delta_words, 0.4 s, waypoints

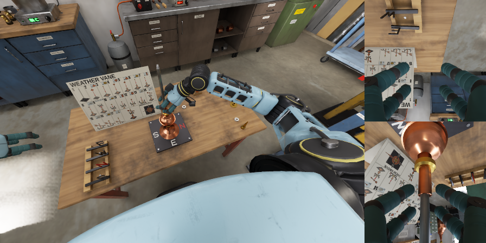R -88 427 362, -66 74 9, -14 0 -99, 28, tips 19 -22 131, 19 22 131, -19 22 131, -19 -22 131. L -525 385 154, -17 87 47, -94 0 -34, 43, tips 18 29 131, 19 -30 131, -19 -29 131, -19 29 131. Base. Camera 678, 0 84 54, 100 0 0

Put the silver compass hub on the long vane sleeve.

R right 140 up 59 away 15 tipnear 1 cw 17 tipright 3 open 36t500482500i500519500m500519500r500481500 L right 0 open 1t500500500i500499500m500500500r500500500 B500500500
